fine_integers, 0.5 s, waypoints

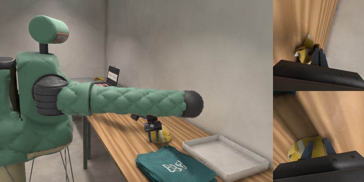R 704 -7 19, 13 -5 -99, -94 31 -14, 37. L 755 182 100, 86 -12 -50, 49 -7 87, 3. Base. Camera 29 -1081 644, 43 87 -23, 90 -43 5
70389,-671,1918,-17992,24756,-1755,3741,75467,18169,10032,16717,14455,8411,286,0,0,0

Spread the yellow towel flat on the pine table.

70427,-674,1269,-17993,24755,-1755,3741,75460,18174,10034,16723,14471,8403,0,0,-6,-1
